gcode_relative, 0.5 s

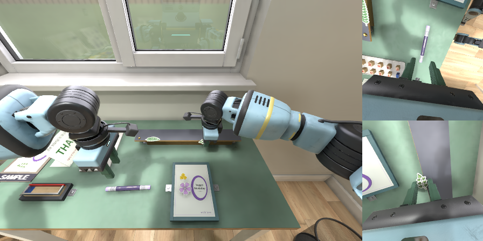R 610 -106 65, 18 -1 -98, 98 -3 18, 27. L 439 199 143, 1 0 -100, -100 -1 -1, 36. Base. Camera 224 0 500, 77 0 -64, 0 -100 0

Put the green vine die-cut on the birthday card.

T1 G91 G1 X-55.1 Y16.7 Z16.3 A0.2 B10.2 C0.0 S24.4
